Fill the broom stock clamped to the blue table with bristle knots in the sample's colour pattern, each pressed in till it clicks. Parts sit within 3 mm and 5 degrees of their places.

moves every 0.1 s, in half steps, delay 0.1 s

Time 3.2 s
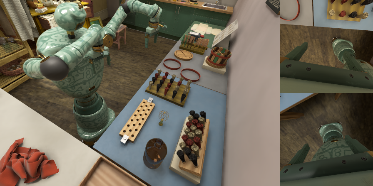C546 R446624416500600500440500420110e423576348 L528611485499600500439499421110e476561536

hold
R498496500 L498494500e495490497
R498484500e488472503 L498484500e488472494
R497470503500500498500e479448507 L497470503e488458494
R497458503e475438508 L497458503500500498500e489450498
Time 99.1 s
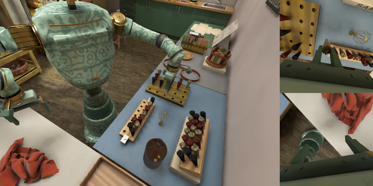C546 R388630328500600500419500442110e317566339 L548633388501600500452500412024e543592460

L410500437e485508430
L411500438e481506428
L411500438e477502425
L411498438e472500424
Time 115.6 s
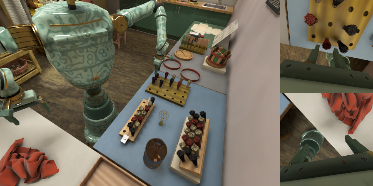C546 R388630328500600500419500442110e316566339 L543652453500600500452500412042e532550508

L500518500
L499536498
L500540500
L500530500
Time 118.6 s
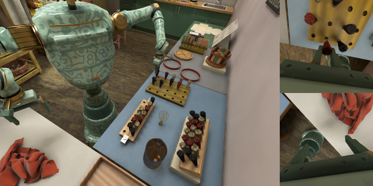C546 R388630328500600500419500442110e316566339 L542648452500600500452500413024e529559515

L478418441
L469446419
L463474401503500501500
L461492393
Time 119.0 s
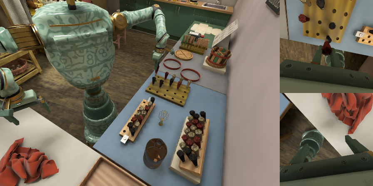C546 R388630328500600500419500442110e316566339 L537633439500600500452500412024e531561512

L462500390e550608395
L460500391
L460498391
L459500394499500498500
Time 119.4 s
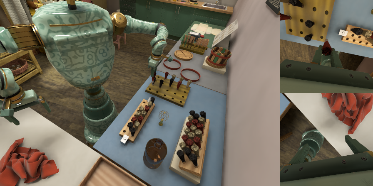C546 R388630328500600499419500441110e317566339 L529633416499600501452500412024e542583490

L459500394
L461500393497500499500
L461500393
L465514400
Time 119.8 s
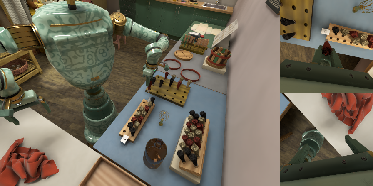C546 R388630328500600500419500442110e317566339 L520633393500600501452501412024e544591463

L467536408
L479558431
L492574458e468558472
L501570481e474556494
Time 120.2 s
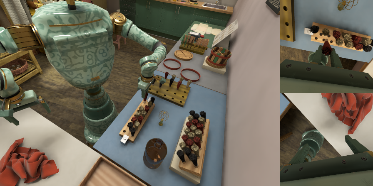C546 R388630328500600500419500441110e316566339 L514642375500600501452501412024e538597444

L501552495497500499500
L502532499
hold
hold
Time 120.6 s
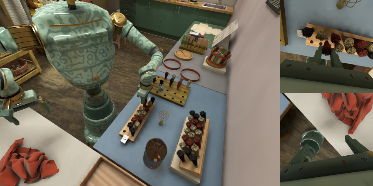C546 R388630328500600500419500442110e316566339 L514652373500600500452500412024e534605443

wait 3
L501498502
hold
hold
L501502502
L500508500
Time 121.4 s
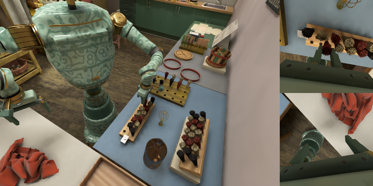C546 R388630328500600500419500442110e316566339 L514652374500600500452500412024e534605443

L497514499
L497516499
L500518500
L500526500
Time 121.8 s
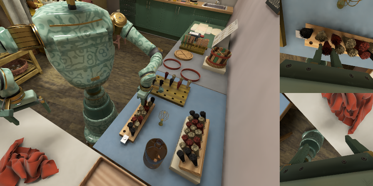C546 R388630328500600500419500442110e316566339 L514655373500600500452500412024e534607443

L501534502
L501530502
L501524502
L500524500
